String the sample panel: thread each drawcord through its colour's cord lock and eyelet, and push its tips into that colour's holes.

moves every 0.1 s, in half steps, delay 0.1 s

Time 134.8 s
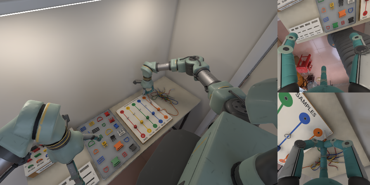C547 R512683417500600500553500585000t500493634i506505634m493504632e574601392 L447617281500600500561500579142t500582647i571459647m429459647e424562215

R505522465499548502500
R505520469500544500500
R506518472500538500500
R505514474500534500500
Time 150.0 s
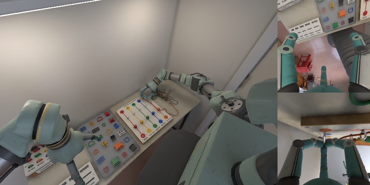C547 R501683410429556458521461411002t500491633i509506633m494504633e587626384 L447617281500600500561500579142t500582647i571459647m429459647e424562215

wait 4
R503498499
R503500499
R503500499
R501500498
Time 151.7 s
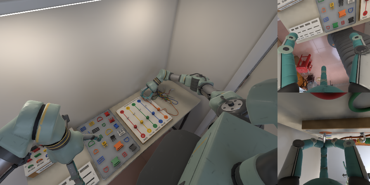C547 R501684411429556458521461410002t500491633i508506633m493504633e587627384 L447617281500600500561500579142t500582647i571459647m429459647e424562215

hold
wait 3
R507498499
R508496501
R510496502
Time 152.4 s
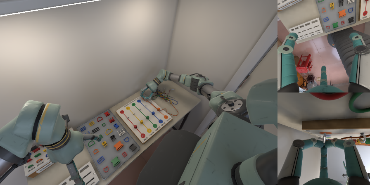C547 R501684411429556458521461410003t500491633i508506633m493505633e587627384 L447617281500600500561500579142t500582647i571459647m429459647e424562215

R510496502
R510496502
R510498502
R510498502
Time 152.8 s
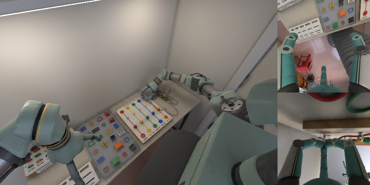C547 R502684411429556458521461411003t500491633i508506633m493505633e587626384 L447617281500600500561500579142t500582647i571459647m429459647e424562215

R510498502
R510498502
R508500501500500500500
hold
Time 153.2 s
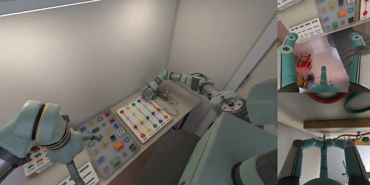C547 R503683411429556458521461411003t500491633i508507634m493505633e588626384 L447617281500600500561500579142t500582647i571459647m429459647e424562215

hold
hold
hold
hold
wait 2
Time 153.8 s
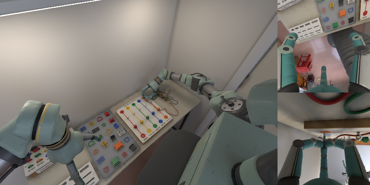C547 R504683412428556458522461411003t500491633i508507634m492505633e587626384 L447617281500600500561500579142t500582647i571459647m429459647e424562215

hold
hold
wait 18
R506500501
R508498501
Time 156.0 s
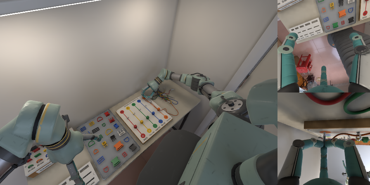C547 R504683412428556458522461411004t500491633i508507634m492505633e587626384 L447617281500600500561500579142t500582647i571459647m429459647e424562215

R510498502
R510498502
R510500502
R510500502
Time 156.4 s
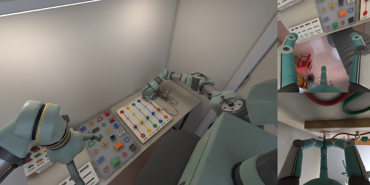C547 R504683412428556458522461411004t500491633i508507634m492505633e588626384 L447617281500600500561500579142t500582647i571459647m429459647e424562215

R510502502
R510502502
R510504502
hold
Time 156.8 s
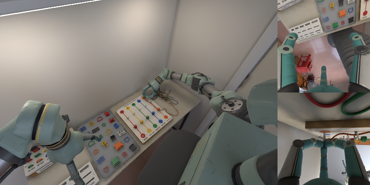C547 R505683413428556458522461411003t500491633i508507634m493505632e588625385 L447617281500600500561500579142t500582647i571459647m429459647e424562215

hold
hold
hold
hold
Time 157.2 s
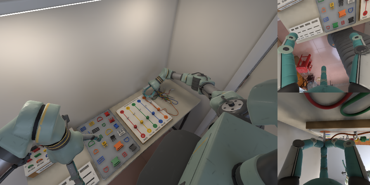C547 R506682413428556458522461411003t500491633i508507634m493505632e588625385 L447617281500600500561500579142t500582647i571459647m429459647e424562215

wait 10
R503504497508500488500
R503504497515500476500
R502502496520500465500
R502502496522500462500
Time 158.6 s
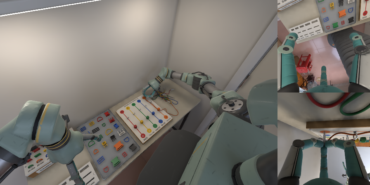C547 R506683413432561460520463409003t500491633i508507634m493505632e589624385 L447617281500600500561500579142t500582647i571459647m429459647e424562215

R501502498523500460500
R501504498524500460500
R501504498523500460500
R502504496523500460500
